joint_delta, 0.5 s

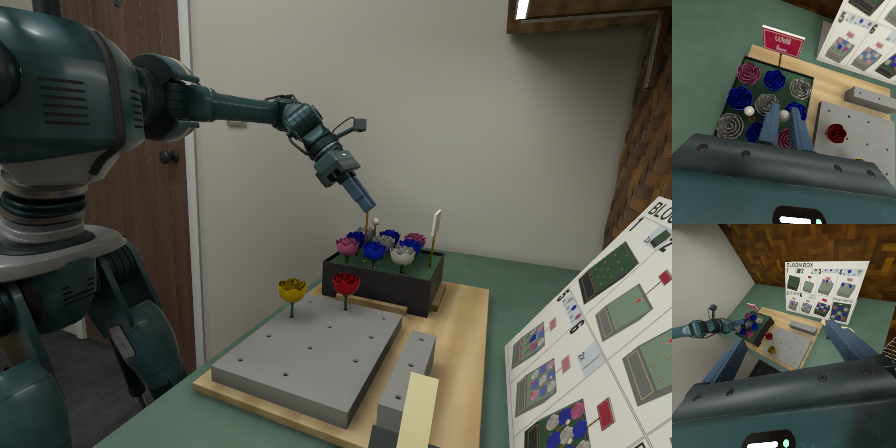R joints 67 63 -9 127 -85 88 30, 397 -232 492, 69 52 -50, 54 -83 -12, 110. L joints 87 60 -95 121 -135 66 71, 525 231 196, 68 -1 -73, -2 -100 0, 15. Torso joints 414. Base. Camera 689 -475 322, -30 93 -23, 95 32 4

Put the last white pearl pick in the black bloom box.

R493502503503499497499500 L484493482492469487523497 T502 B500500500
